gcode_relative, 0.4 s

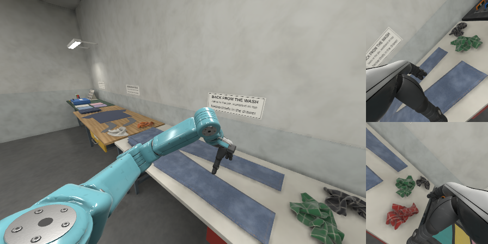R 528 -204 1181, 0 0 -100, 100 0 0, 96, tips 15 -12 123, 21 106 124, 4 106 125. L 510 247 1153, 0 0 -100, -100 0 0, 96, tips 15 12 123, 21 -106 124, 4 -106 125. Base. Head 45 20. Camera 111 65 1476, 66 67 -34, 71 -71 0

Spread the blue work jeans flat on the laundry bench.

M100 (base) 0.0 86.5 0.1
